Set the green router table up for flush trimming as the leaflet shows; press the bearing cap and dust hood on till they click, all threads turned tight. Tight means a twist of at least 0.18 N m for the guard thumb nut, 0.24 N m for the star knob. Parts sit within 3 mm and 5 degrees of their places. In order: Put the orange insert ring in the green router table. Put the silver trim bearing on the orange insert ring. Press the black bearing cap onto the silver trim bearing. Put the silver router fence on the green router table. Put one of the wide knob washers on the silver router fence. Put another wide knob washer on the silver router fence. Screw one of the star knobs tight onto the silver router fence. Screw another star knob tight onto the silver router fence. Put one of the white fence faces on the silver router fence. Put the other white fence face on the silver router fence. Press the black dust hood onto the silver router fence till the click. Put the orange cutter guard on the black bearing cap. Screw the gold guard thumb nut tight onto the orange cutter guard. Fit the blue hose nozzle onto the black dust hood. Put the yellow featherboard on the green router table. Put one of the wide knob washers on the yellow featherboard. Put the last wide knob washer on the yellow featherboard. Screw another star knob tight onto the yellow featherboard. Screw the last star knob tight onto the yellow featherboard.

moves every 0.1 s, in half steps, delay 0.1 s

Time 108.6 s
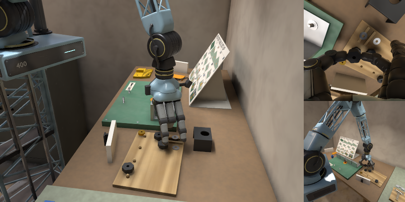C526 R512611436500600500528500404030t500471657i530599675m500525660r470595676e467437459

R518500582500536500500
R509500583500536500500
R500500586498536499500
R496502578498532499500
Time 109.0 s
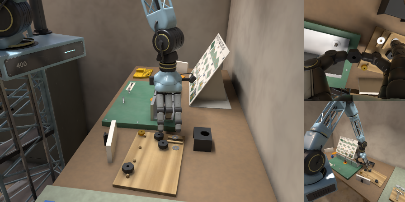C526 R515611453500600500501500400030t500471657i530599675m500525660r470595676e468438476

R494504560500524500500
R496506536500514500500
hold
hold
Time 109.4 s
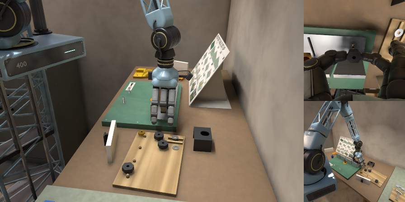C526 R513612464500600499485499401030t500471657i530599675m500525660r470595676e467439488

R498500499503500500500
hold
hold
hold
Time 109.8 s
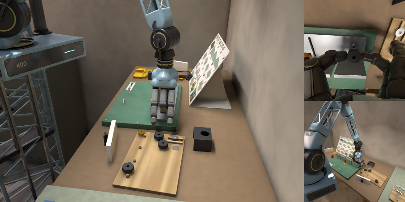C526 R513612464500600500485500401030t500471657i530599675m500525660r470595676e467439487

hold
hold
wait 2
R504500501
R508500499
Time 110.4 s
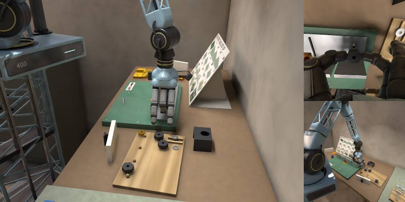C526 R513612464500600500485500401030t500471657i530599675m500525660r470595676e467439487

R510502500
R508504499
R508506499
R508508499
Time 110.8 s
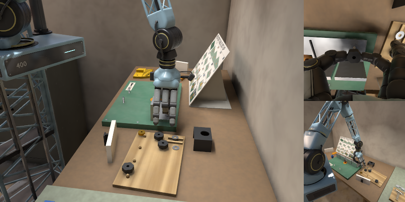C526 R515613464500600500485500401030t500471657i530599675m500525660r470595676e468440487

R506510499
R501510498
R500510500
R500510500
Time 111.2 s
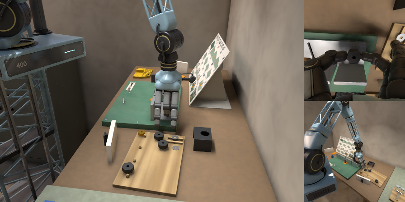C526 R516615464500600500485500401030t500471657i530599675m500525660r470595676e470441487

R500510500
R500510500
R500506500
hold
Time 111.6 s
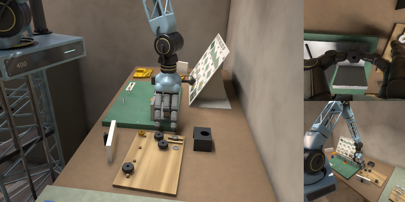C526 R516617464500600500485500401030t500471657i530599675m500525660r470595676e471443486

hold
Rt500503499m500495498
Rt500501500m500499500
Rt500499500m500501500
hold
Rt500499500m500501500
Rt500498500
Rt500498500m500502500
Rt500497500
Rt500498500
Rt500499500i500513492m500501500r500514493
R498500496t500501500i500519488r500520489
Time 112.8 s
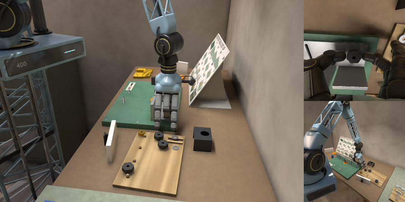C526 R516617464500600500485500401037t500468658i530599675m500528660r470595676e471443486

R496500485499500502500i500519487r500522486
R505498476i500512491r500516489
R526498474i500506495r500510492
R538500485
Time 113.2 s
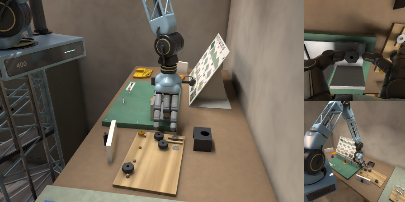C526 R517617463500600500485500401040t500465658i530617664m500529660r470617663e471443486

R531502522t500506499i500505496
R508500550t500505499i500504496r500505496
R476500537t500501500r500505496
R452500512i500503498r500508493
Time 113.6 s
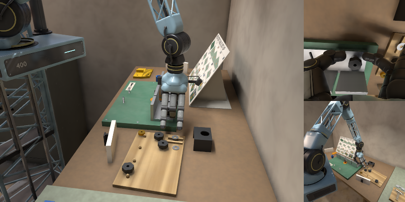C526 R522617466499600500485500401037t500469658i530622660m500529660r470618663e472446490

R439500510r500504496
R447500509m500495499r500502498
R464500474m500494499
R491500447m500497499
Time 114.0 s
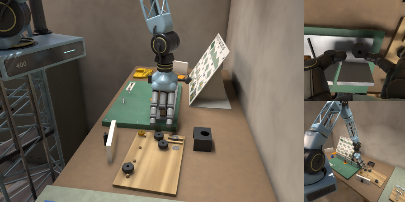C526 R512617468500600500485500401039t500469658i530624658m500531661r470624658e469442488

R522500462i500501499
R547500489m500501500
R564500487498502499500
R555502488t500505498i500502498
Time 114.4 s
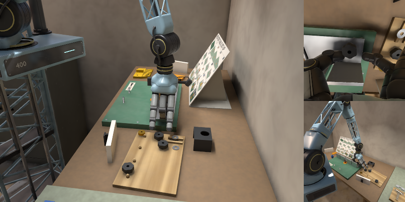C526 R514617462500600500486500401040t500465659i530623659m500528660r470624657e471443484

R535500520t500506498
R508500547t500506498
R475500539t500501500i500503497
R452500512
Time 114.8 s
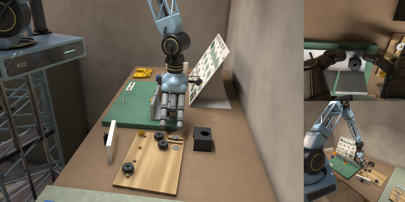C526 R522617466500600500485500401036t500469657i530622659m500529660r470624657e472446489

R439500513
R447500509m500495499
R465500473
R491500447
